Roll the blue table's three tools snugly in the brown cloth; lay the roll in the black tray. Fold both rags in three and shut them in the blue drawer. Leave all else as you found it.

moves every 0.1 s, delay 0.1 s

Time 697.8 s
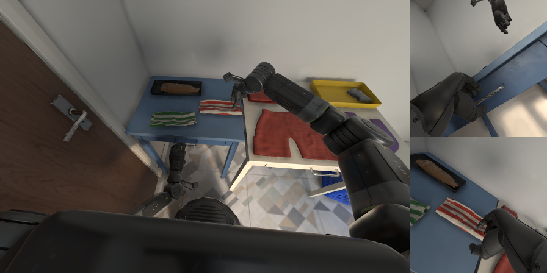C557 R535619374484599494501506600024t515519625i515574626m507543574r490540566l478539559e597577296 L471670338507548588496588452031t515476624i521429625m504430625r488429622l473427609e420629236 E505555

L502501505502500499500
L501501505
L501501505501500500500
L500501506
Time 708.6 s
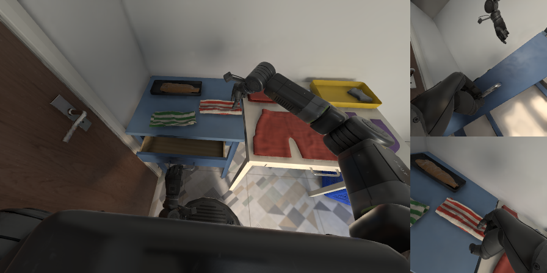C557 R535619374484599494501507600024t515519625i515574626m507543574r490540566l478539559e597577295 L469672311507545589496589455000t516459623i519448625m504449624r488448622l472446609e415625220 E505555

L499498488
L499497488
L500498487
L500498487
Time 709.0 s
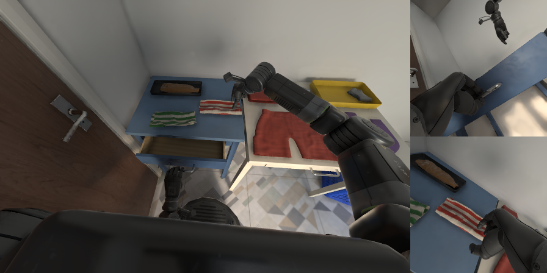C557 R535619374484599494501507600024t515519625i515574626m507543574r490540566l478539559e597577295 L469672308507545589496589455000t516459623i524449625m504450624r488448622l473446609e415624219 E505555

L500498487m500503499l501505498
L500498487
L500498487
L500498488
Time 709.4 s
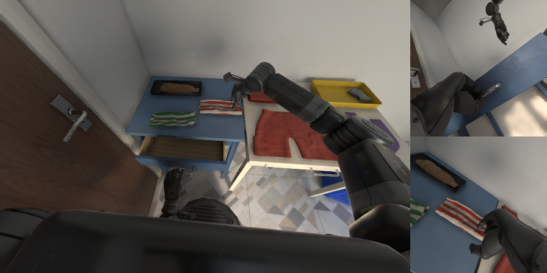C557 R535619374484599494501507600024t515519625i515574626m507543574r490540566l478539559e597577295 L469672306506545589496589455000t516459623i524449625m504450625r488448622l473447609e414624217 E505555

hold
L501498492
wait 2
L501498492
L501498490
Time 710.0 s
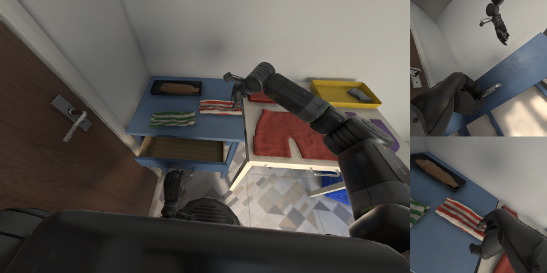C557 R535619374484599494501507600024t515519625i515574626m507543574r490540566l478539559e597577295 L469672305506545589496589455000t516459623i524449625m504450625r488448622l473447609e414623216 E505555

L500498488
L500498487i495518491r501508496
L500498487
L500498487
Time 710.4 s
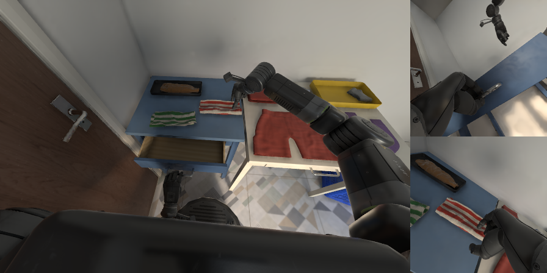C557 R535619374484599494501507600024t515519625i515574626m507543574r490540566l478539559e597577295 L469672303507545589496589455000t516459623i523449625m504450625r488448622l473447609e414623216 E505555

L500498488t503470485i498517492l502505498
L500498488
L500498488
L499498487
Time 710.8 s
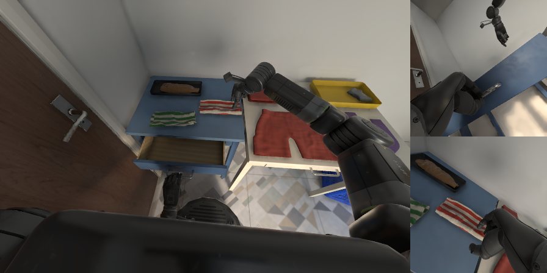C557 R535619374484599494501507600024t515519625i515574626m507543574r490540566l478539559e597577295 L469672300507545589496589455000t516459623i519448625m504450625r488448622l473446609e413622215 E505555

L499498487
L499498487
L499497488
L499498488
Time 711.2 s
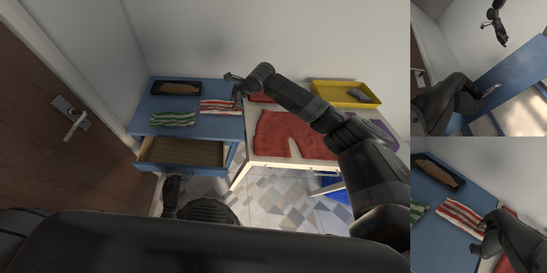C557 R535619374484599494501507600024t515519625i515574626m507543574r490540566l478539559e597577295 L468672298507545589495589455000t515459623i519448625m504450625r488448622l472446609e413622213 E505555

L499498488
L499498487
L499498487
L499498487
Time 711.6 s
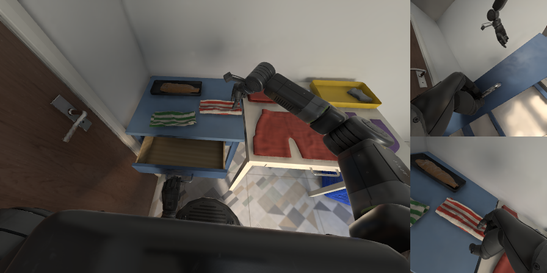C557 R535619374484599494501507600024t515519625i515574626m507543574r490540566l478539559e597577295 L468672295507545589496589455000t515459623i519448625m504450625r488448622l472446609e413621212 E505555

L499498488
L499498488
L499498488
L499498487
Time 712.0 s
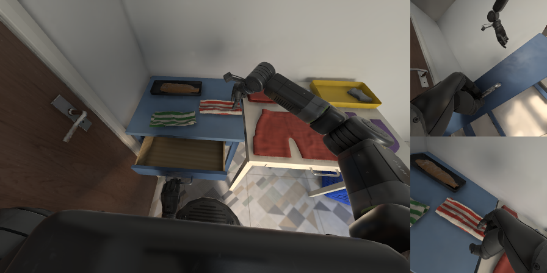C557 R535619374484599494501507600024t515519625i515574626m507543574r490540566l478539559e597577295 L468672293507545589496589455000t515459623i519448625m504450625r488448622l472446609e412621211 E505555

L499498487
L499498487
L499498488
L499498488
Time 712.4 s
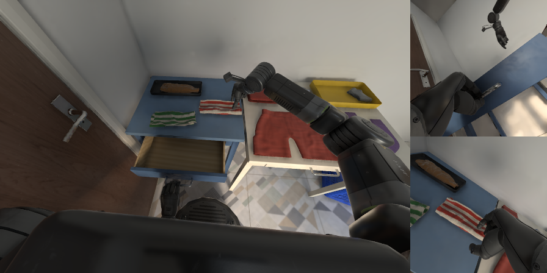C557 R535619374484599494501507600024t515519625i515574626m507543574r490540566l478539559e597577295 L468672290507545589495589455000t515459623i519448625m504450625r488448622l472446609e412620210 E505555

L499498488
L499498487
L499498488
L499498488
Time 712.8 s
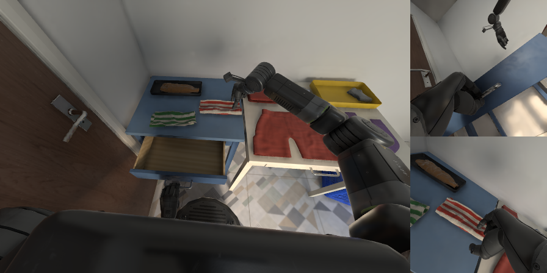C557 R535619374484599494501507600024t515519625i515574626m507543574r490540566l478539559e597577295 L468672288507545589496589455000t515459623i519448625m504450625r488448622l472446609e412619209 E505555

L499498488
L499498487
L499498487t503471485i501516492l501505498
L499498487
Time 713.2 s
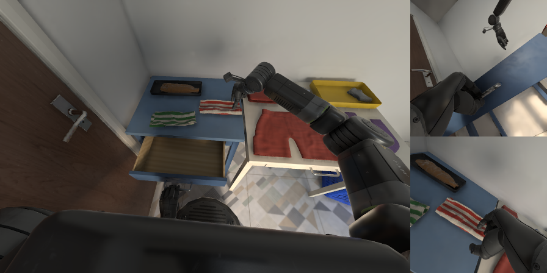C557 R535619374484599494501507600024t515519625i515574626m507543574r490540566l478539559e597577295 L467672286507545589496589455000t515459623i519448625m504450625r488448622l472446609e411619208 E505555

L499498488e501496491
L499498488
L499498488
L499498487
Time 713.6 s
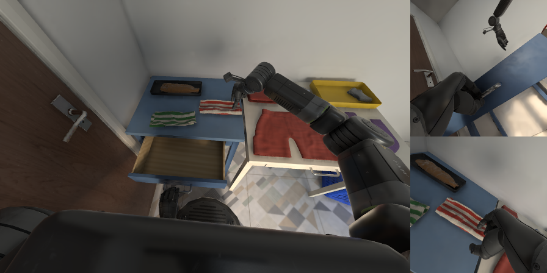C557 R535619374484599494501507600024t515519625i515574626m507543574r490540566l478539559e597577295 L467672283507545589495589455000t515459623i518448625m504450625r488448622l472447608e412618206 E505555

L499498487
L499498487
L499498488
L499498488
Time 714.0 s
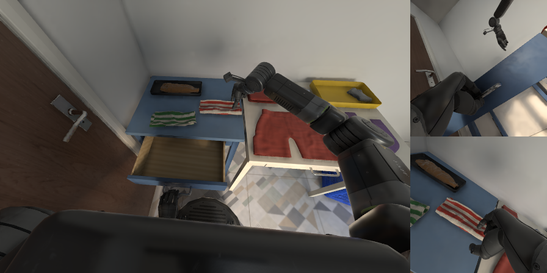C557 R535619374484599494501507600024t515519625i515574626m507543574r490540566l478539559e597577295 L467672281507545589495589455000t515459623i518448625m504450625r488448622l472446608e412618205 E505555

L499498488
L499498488
L499498488
L499498487
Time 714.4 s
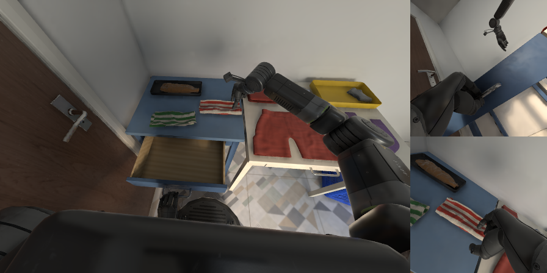C557 R535619374484599494501507600024t515519625i515574626m507543574r490540566l478539559e597577295 L467672278507545589495589455000t515459623i518448625m504450625r488448622l472446608e412617204 E505555

L499498487
L499498487
L499498488
L499498488
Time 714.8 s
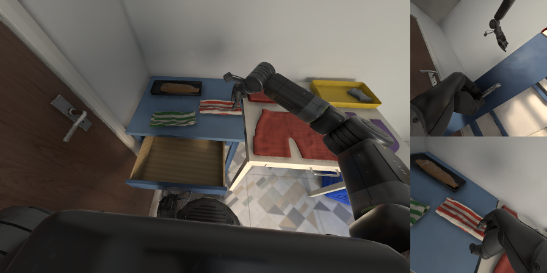C557 R535619374484599494501507600024t515519625i515574626m507543574r490540566l478539559e597577295 L467672276507545589495589455000t515459623i518448625m504450625r488448622l472446608e411617203 E505555

L499498488
L499498488
L499498488
L499498488
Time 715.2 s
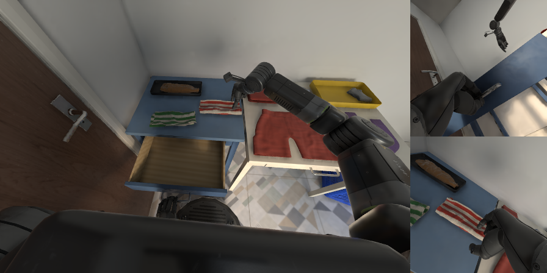C557 R535619374484599494501507600024t515519625i515574626m507543574r490540566l478539559e597577295 L467672273507545589495589455000t515459623i518448625m504450625r488448622l472446608e411616203 E505555

L499498487
L499498487t503471486i501516493l503506498
L499498488
Li500514494
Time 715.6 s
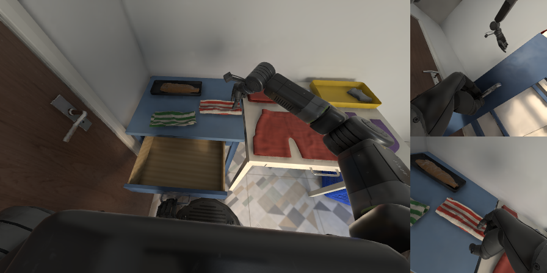C557 R535619374484599494501507600024t515519625i515574626m507543574r490540566l478539559e597577295 L466672271507545589495589455000t515459623i520448625m504450625r488448622l472446609e411615202 E505555

Li497511495
Li496510496
hold
Li497513495
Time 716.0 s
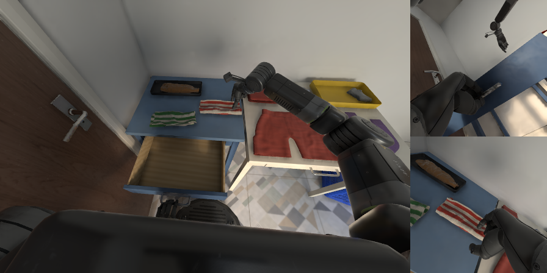C557 R535619374484599494501507600024t515519625i515574626m507543574r490540566l478539559e597577296 L466672270507545589496589455000t516459624i523448625m504450625r488448622l473447609e411615201 E505555

Rt500497500i500504500m499500503r500500501 Li497514494m500503498r500508495
Rt500488501i501514501m499501518r500496509l501499504 Ll503506498
Rt500478501i503521501m498520540r498509538l501499523
Rt500475498i503521499m498550544r497538553l498520544 Li499515493r502508496
Rt500481497i505517497m499558528r496565540l491554540
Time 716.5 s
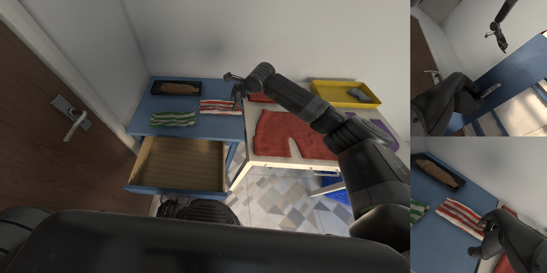C557 R535619374484599494501507600046t515506626i516589627m505546597r490537582l480537568e597577296 L466672270507545589495589455000t515459624i521448625m504450625r486448622l472446609e411615201 E505555

Rm500541508r498555515l492559518 Li497513494
Rm500518500r501526501l496537499 Li495511496r501507496
Rr501510498l501516495 Li496512495
Rm500502500l501507497 Li498515493
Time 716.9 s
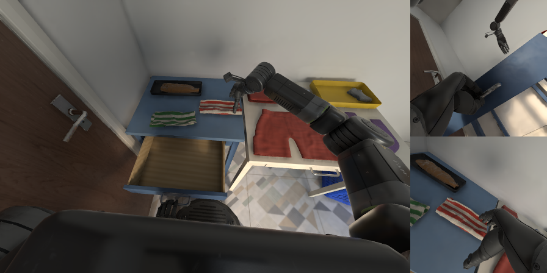C557 R535619374484599494501507600096t515488623i521605624m504604625r487602623l471596606e597577295 L466672270507545589496589455000t515459624i521448626m504450625r487448622l473446609e411615201 E505555

Rl500505498 Lt503472486
Rl500503498
Rl500502499 Li501516493
hold
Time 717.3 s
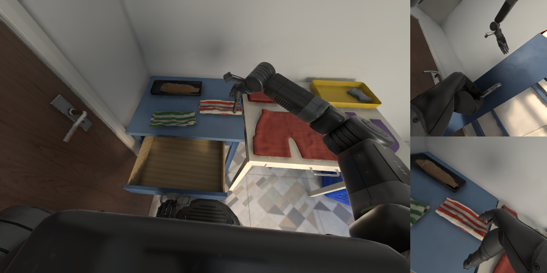C557 R535619374484599494501507600096t515488623i521606624m504606625r487606621l472603603e597577295 L466672270507545589495589455000t515459624i518448625m504450625r487448622l472446609e411615201 E505555

R491500498501500500500t500510501i500490501m500495500r500494500l500496502
R477501497502500500500t500516501i500485501m500489500r500488500l500492505
R463503495502499500500t500515501i500486501m500488500r500487500l500492504
R458503495503499500500t500513500i500488500m500488500r500488500
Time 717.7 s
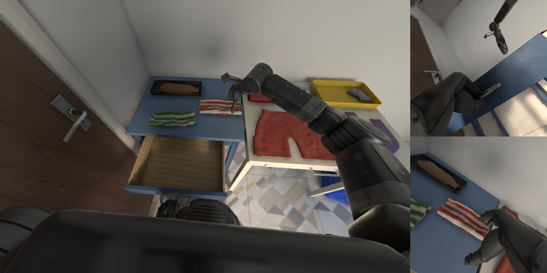C557 R531619374484599495501505600085t515497624i521595625m504600625r487600621l472600604e595578296 L466672270507545589495589455000t515459624i518448625m504450625r487448622l472446609e411615201 E505555

R458504495503499500500t500513500i500488500m500488500r500487500l500494503
R459504495503499501500t500513500i500489500m500488500r500488500l500490503 Li501517492l502505498
R459504495503499501500t500510500i500490500m500488500r500488500l501486502e475504509
R459503495503499501500t500503500i500495500m500489500r500495500l501486501 Li499514494
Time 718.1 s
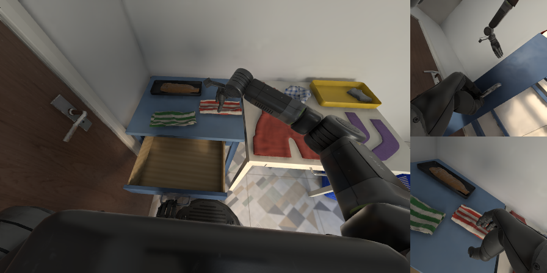C557 R515621372484599498500502600053t515514624i521580625m504584625r487583621l472591609e586581300 L466672270507545589495589455000t515459624i520448625m504450625r487448622l472446609e411615201 E505555

R459503495503499500500t500502500i500496500m500495500r500495500l500491500 Li496510496
R460503495503499500500t500502500m500497500l500497500
R459504494503499500500t500506499i500495499l500498500 Li498514494l502506498
R459504495503499501500t500501500i499500500
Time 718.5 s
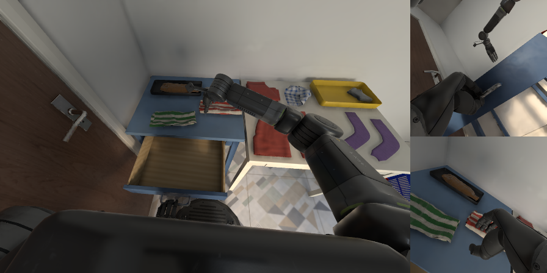C557 R499622371483599502498498600040t515519624i521573626m504575625r487575621l473577610e575582303 L466672270507545589496589455000t515459624i522447626m504450625r487447622l472446609e411615201 E505555

R461506495503499501500i500501500m500499500e470502503 Li498515493
R465509495503500500500 Li500516493
R468511494503500500500
R469513494503500500500e474505499
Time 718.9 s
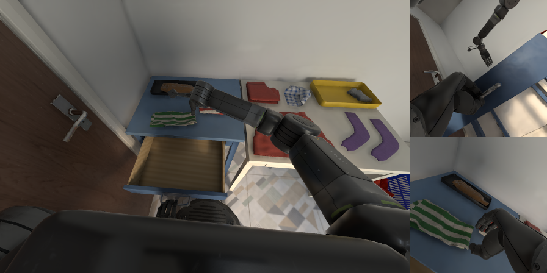C557 R484625369483598505497494600038t515520624i521573625m504573625r487574621l473576610e563584304 L466672270507545589495589455000t515459624i520448625m504450625r487447622l472446609e412615201 E505555

R469513494503499501500e475497502
R469513495503499500500e475489504
R469513495503499500500e473489503
R469513495503500500500e471497498
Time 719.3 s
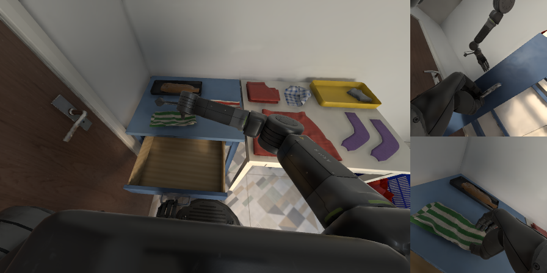C557 R471631367483598508496491600038t515520624i521573625m504573625r487574621l473576610e553583305 L467672270507545589496589455000t515459624i520448625m504450625r487447622l472446609e412615201 E505555

R469512494503500501500e470503494
R469513494503500501500
R476510495
hold
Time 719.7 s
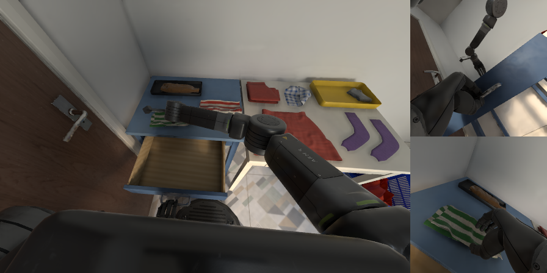C557 R459637366482598512496487599038t515520624i521573625m504573625r487574621l473576610e541583303 L467672270507545589496589455000t515459624i520448625m504450625r487447622l472446609e412615201 E505555

R498500499
hold
hold
hold
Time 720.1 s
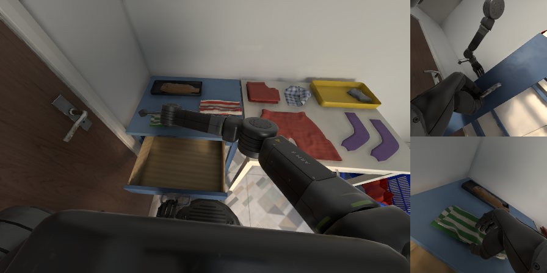C557 R456638365482598513496486599038t515520624i521573625m504573625r487574621l473576610e538584302 L467672270507545589496589455000t515459624i520448625m504450625r487447622l472446609e412615201 E505555

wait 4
R501503500
R501507501
R501510501500499500500
R501510501
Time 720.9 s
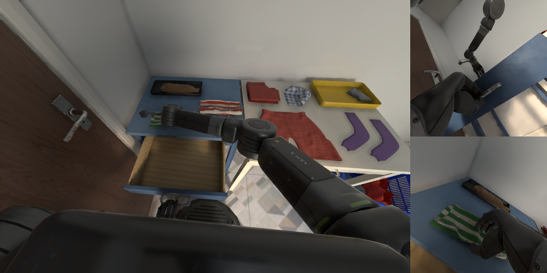C557 R456640366482598513496486599038t515520624i521573625m504573625r487574621l473576610e537584302 L467672270507545589496589455000t515459624i520448625m504450625r487447622l472446609e412615201 E505555

R501510500
R501510500501500500500
R501509500
R501509500
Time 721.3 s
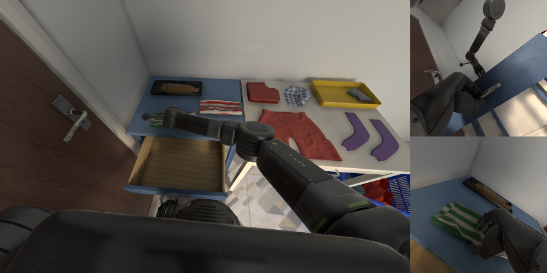C557 R456645366482597513495486599038t515520624i521573625m504573625r487574621l473576610e536586300 L467672270507545589496589455000t515459624i520448625m504450625r487447622l472446609e412615201 E505555

R501506500
hold
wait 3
R501500500
R501501500
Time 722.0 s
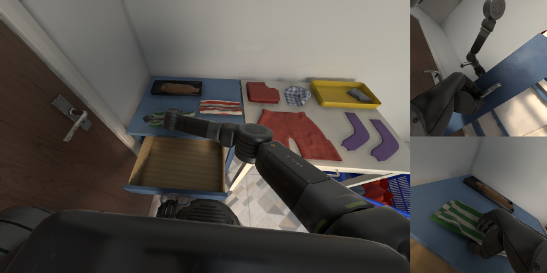C557 R456647366482597513495486599038t515520624i521573625m504573625r487574621l473576610e536588299 L467672270507545589496589455000t515459624i520448625m504450625r487447622l472446609e412615201 E505555

R501502500
R501501499
R501501499
R501502499
hold
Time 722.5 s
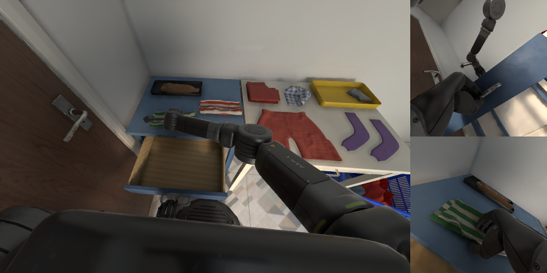C557 R456648366482597513495486599037t515521624i521573625m504573625r487574621l473576610e535588299 L467672270507545589496589455000t515459624i520448625m504450625r487447622l472446609e412615202 E505555

hold
R501501500
Rt500501500i500499500m500499500r500495500l500496500
R501501501t500507499i500496499m500498499r500493500l500494500
R501501502t501516497i500492499m500495499
Rt502527492i499486497m500492498
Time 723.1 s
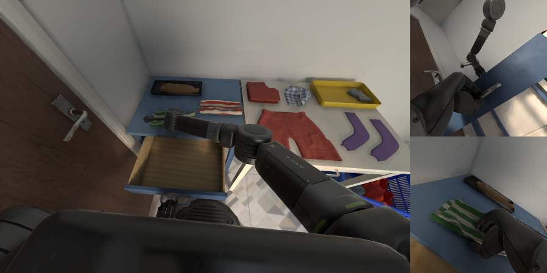C557 R456648366482598513495486599031t515525624i521570625m504572625r487569622l473571610e535588299 L467672270507545589496589455000t515459624i520448625m504450625r487447622l472446609e412615202 E505555

R500499502t502524492i499487497m500492498r500497500l500497500 Lm500502499r501507497l501506498
R500499501t502516494i500490497m500493498r500496500l500495500
R500500502t501507498i500493498m500495499r500495500l500494500
R501501502t500504499i500494499m500496500r500495500
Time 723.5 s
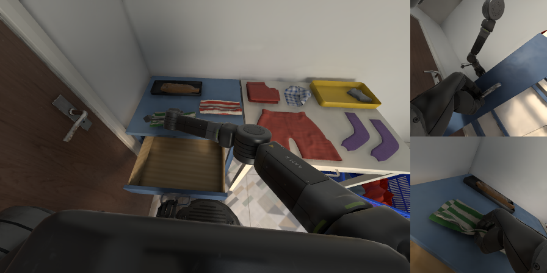C557 R456648367482597513495486599000t517546618i521560623m504563623r487564621l472566610e534588299 L467672270507545589495589455000t515459624i520448625m504450625r487448622l472447609e412615201 E505555

R501501502l500497500
R501501501t500504499m500497500r500497500l500497500
R501501501t501508498i500491498m500496500r500497500l500497500
R501501502t500507498i500492498r500497500
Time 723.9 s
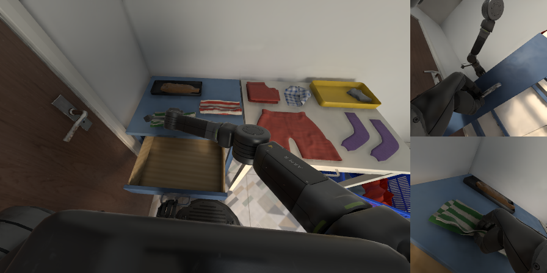C557 R456649368482597513495485599000t517545619i521560624m504560623r487561622l472561610e534588299 L467672270507545589495589455000t515459624i520448625m504450625r487448622l472447609e412615202 E505555

Rt502517492i499486495m500493498r500497500l500498500
R501502502t502520490i499483494m500492498r500497500l500498500
Ri499483493m500492497
R501501502t502521489i499482493r500497500l500498500
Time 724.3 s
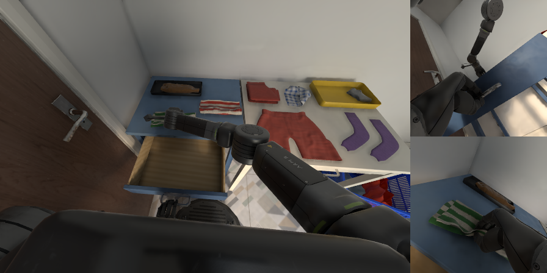C557 R456648369482597514495485599000t517546620i521560625m504558624r487557622l472559610e533588299 L467672270507545589495589455000t515459624i520448625m504450625r487448622l472447609e412615202 E505555

R502501502t502522489i499481493m501492497l500498500
R502501502
R502501502t502522488i498480492m501491497r500498500l500499500
Rt501523488i497479492l500498500
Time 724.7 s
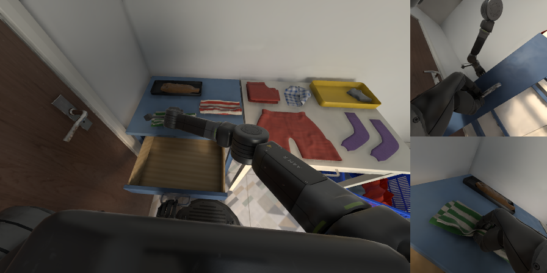C557 R456648370482597514495485599000t518546621i522560626m504558624r487555622l472557610e532587299 L467672270507545589495589455000t515459624i520448625m504450625r487448622l472447609e412615202 E505555

Rm500491496r500498500 Lt502473487l502506498
hold
Rt503524487i502478491m501490496l501499500
Rm501490496r501499500
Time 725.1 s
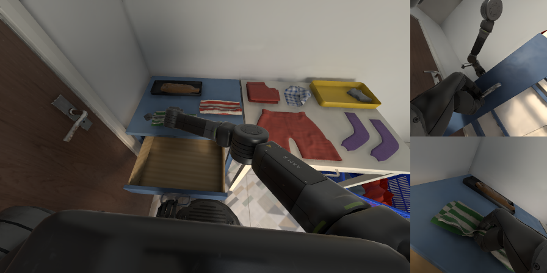C557 R456648370482597514495485599000t516546621i518560626m504557625r487553622l472555610e532587299 L467672270507545589495589455000t515459624i520448625m504449625r487448622l472447609e412615202 E505555

hold
Rt500525486r500498500
Rl500499500
hold
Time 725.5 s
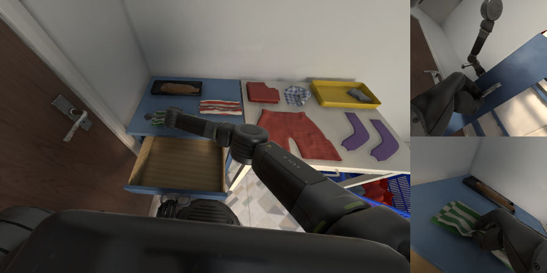C557 R456648370482597514495485599000t520545621i526559626m504557625r487552622l473554610e532587299 L467672270507545589495589455000t515459624i520448625m504449625r487448622l472447609e412615202 E505555

hold
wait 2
R501497499501500500500
R502495499
R502493499502500500500
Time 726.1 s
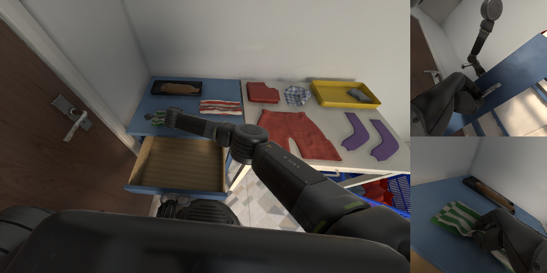C557 R456648370482597514495485599000t520545621i526559626m504557625r487552622l473553610e532587299 L467672270507545589495589455000t515459624i520448625m504450625r487448622l472447609e412615202 E505555

R502492499t500526486i493479491m501489495
R501491498502500501500
R502490499503501501500i496478491
R501490499t503525486
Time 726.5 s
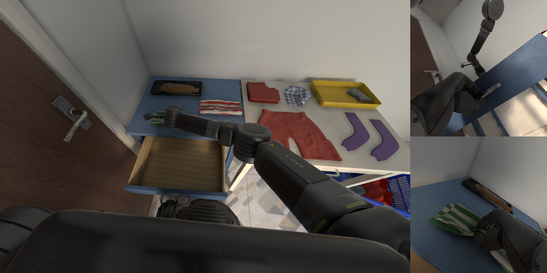C557 R456645369482597516495483598000t517546621i518560626m505556625r487551622l473553610e535587300 L467672270507545589495589455000t515459624i520448625m504450625r487448622l472447609e412615201 E505555

R501491499502500500500
R501494499
R501497499501500500500i501477490
hold
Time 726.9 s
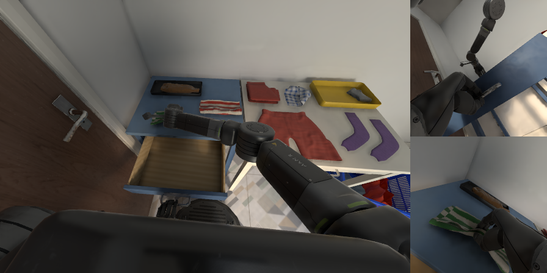C557 R456642369482596519496480598000t517546621i519560626m505556625r487551622l473553610e536587300 L467672270507545589495589455000t515459624i520448625m504450625r487448622l472447609e412615201 E505555

hold
hold
R501495497503501499500
R502490495507502498500
R502487493509502498500
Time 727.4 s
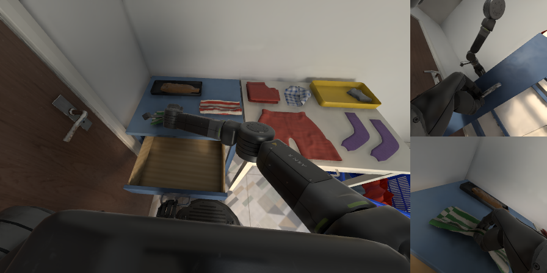C557 R457642369482596520496479598000t517546621i519560626m505556625r487551622l473553610e537587300 L467672270507545589495589455000t515459624i520448625m504450625r487448622l472447609e412615201 E505555

R503488494509502498500
R502488494509502498500
R502488494509502497500
R502488494509502497500e501505498
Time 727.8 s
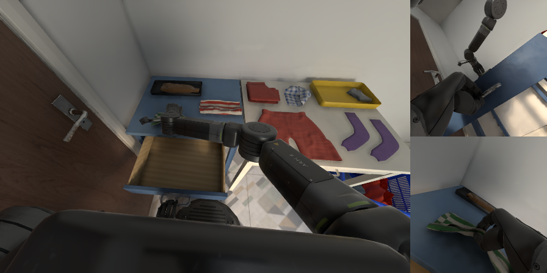C557 R457637367486593533498467594000t517546621i519560626m505556625r487551622l473553610e538587301 L467672270507545589495589455000t515459624i520448625m504450625r487448622l472447609e412615201 E505555

R503488494509502498500e502508496
R504490492509503498500
R505491491509503498500
R505493489508503498500
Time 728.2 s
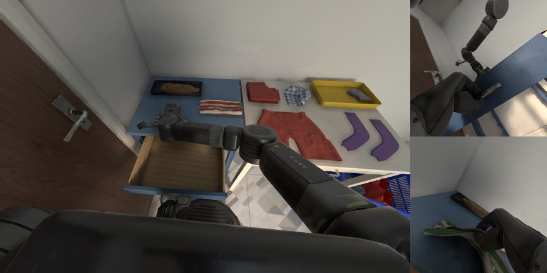C557 R458633366490589544500456590000t517546621i519560626m505556625r487551622l473553610e539589300 L467672270507545589495589455000t515459624i520448625m504450625r487448622l472447609e412615201 E505555

R505492489508503498500e502508496
R506492490507503497500e500510495
R506493490507503497500e500511494
R505492490508503498500e499509494 Lr502508496
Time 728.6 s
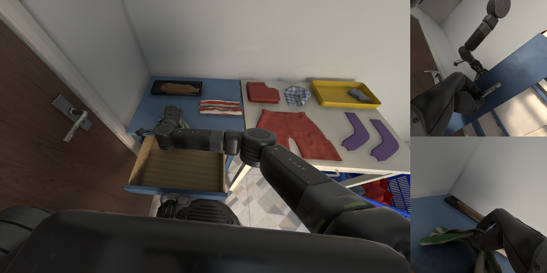C557 R460630362495584554501446584000t517546621i519560626m505556625r487551622l473553610e540592298 L467672270507545589495589455000t515459624i520448625m504450625r487448622l472447609e412615201 E505555

R505493490508503498500e499509494
R503495493505503499500
hold
hold
